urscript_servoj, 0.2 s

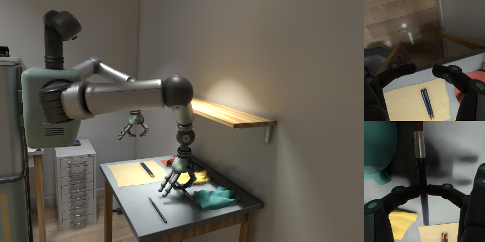R joints 104 31 -123 101 -63 7 -23, 524 -183 35, -1 0 -100, -100 -3 1, 7, tips 0 -15 129, 23 87 142, 0 10 131, -23 86 142. L joints 124 59 -133 121 -70 -2 -48, 479 353 112, 15 9 -98, 96 -26 13, 22, tips 0 21 129, 23 -103 129, 0 -19 130, -23 -103 129. Torso joints 699. Base. Camera 72 -1086 560, 42 88 -22, 91 -42 7
servoj([1.8153, 0.5399, -2.1539, 1.7588, -1.0918, 0.1269, -0.4096]) # right
rq_move(241) # right
set_thumb([0.000, -0.015, 0.129]) # right
set_index([0.023, 0.087, 0.142]) # right
set_middle([0.000, 0.010, 0.131]) # right
set_ring([-0.023, 0.086, 0.142]) # right
servoj([2.1623, 1.0296, -2.3148, 2.1037, -1.2245, -0.0417, -0.8368]) # left
rq_move(210) # left
set_thumb([0.000, 0.021, 0.129]) # left
set_index([0.023, -0.103, 0.129]) # left
set_middle([0.000, -0.019, 0.130]) # left
set_ring([-0.023, -0.103, 0.129]) # left
set_torso([0.699])
set_base([0.000, 0.000, 0.0000])

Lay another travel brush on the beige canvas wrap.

servoj([1.8089, 0.5151, -2.1371, 1.7704, -1.0993, 0.1207, -0.3728]) # right
rq_move(255) # right
set_thumb([0.000, -0.011, 0.127]) # right
set_index([0.023, 0.089, 0.140]) # right
set_middle([0.000, 0.004, 0.128]) # right
servoj([2.1622, 1.0305, -2.3151, 2.1034, -1.2241, -0.0420, -0.8380]) # left
rq_move(209) # left
set_middle([0.000, -0.020, 0.130]) # left
set_base([0.000, 0.000, 0.0005])
